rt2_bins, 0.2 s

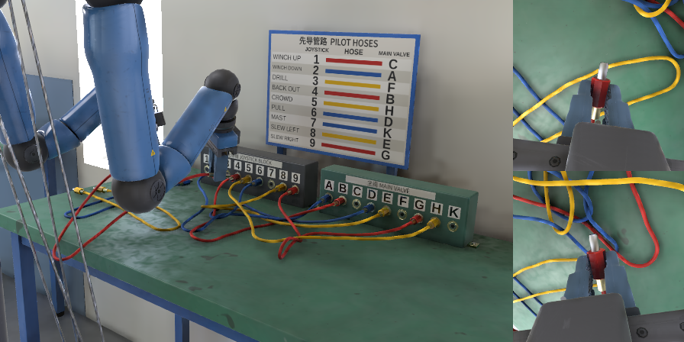R 441 -121 150, 20 23 -95, -38 -88 -29, 17. L 458 106 150, 20 -18 -96, -69 -73 0, 17. Base. Camera -542 -1000 495, 77 59 -25, 62 -79 2

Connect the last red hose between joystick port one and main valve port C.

0 154 98 128 117 124 140 255 164 145 129 128 130 167 254 128 128 128
